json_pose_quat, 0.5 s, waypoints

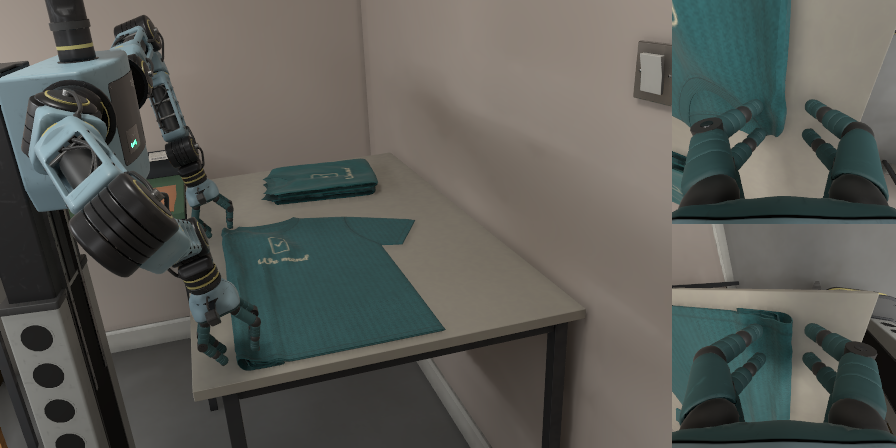R 261 -196 39, 26 3 -97, -96 -10 -26, 43, tips 19 -30 131, 19 29 131, -19 30 131, -19 -29 131. L 196 396 41, 26 3 -97, -96 -10 -26, 43, tips 19 29 131, 19 -30 131, -19 -29 131, -19 29 131. Base. Camera 374 -1155 643, 8 92 -38, 99 -12 -9
{"right": {"position": [0.261, -0.196, 0.039], "rotation": [0.096, -0.738, 0.662, -0.087], "gripper": 0.043, "thumb": [0.019, -0.030, 0.131], "index": [0.019, 0.029, 0.131], "middle": [-0.019, 0.030, 0.131], "ring": [-0.019, -0.029, 0.131]}, "left": {"position": [0.196, 0.396, 0.041], "rotation": [0.097, -0.737, 0.663, -0.087], "gripper": 0.043, "thumb": [0.019, 0.029, 0.131], "index": [0.019, -0.030, 0.131], "middle": [-0.019, -0.029, 0.131], "ring": [-0.019, 0.029, 0.131]}, "base": [0.000, 0.000, 0.000]}

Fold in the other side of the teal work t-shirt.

{"right": {"position": [0.258, -0.198, 0.046], "rotation": [0.091, -0.739, 0.663, -0.081], "gripper": 0.044, "thumb": [0.019, -0.029, 0.131], "index": [0.019, 0.030, 0.131]}, "left": {"position": [0.193, 0.395, 0.048], "rotation": [0.092, -0.738, 0.664, -0.080]}}
